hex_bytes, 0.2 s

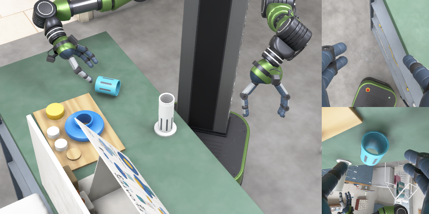R -207 1161 1298, 66 74 -13, 0 18 98, 87, tips 0 -53 145, 12 52 146, -12 52 146. L 324 1073 1036, 3 88 -47, -100 0 -6, 86, tips 0 52 145, 12 -51 147, -12 -51 147. Base. Camera 2145, 2 72 70, 100 -3 0

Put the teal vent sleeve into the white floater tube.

87E8058208746C39F84F0800800800800800800800800800800800800800800800510800800800800800800800800800800800800
